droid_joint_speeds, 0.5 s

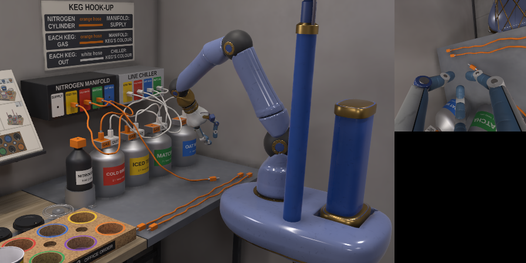R joints -20 23 -27 109 -26 64 -40, 431 -143 199, -22 -52 -82, 60 60 -53, 25, tips 0 -21 147, 17 10 147, -18 10 146. Torso joints 581. Base. Camera -568 1346 702, 56 -79 -26, -81 -58 2

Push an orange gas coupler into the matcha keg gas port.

[0.27, 0.72, 0.14, -0.34, 0.03, -0.17, -0.29, 0.82, 0.000, 0.000, 0.000, 0.000, 0.000, 0.000, 0.000, 0.000, 0.000, 0.000, 0.000, 0.000, 0.000]
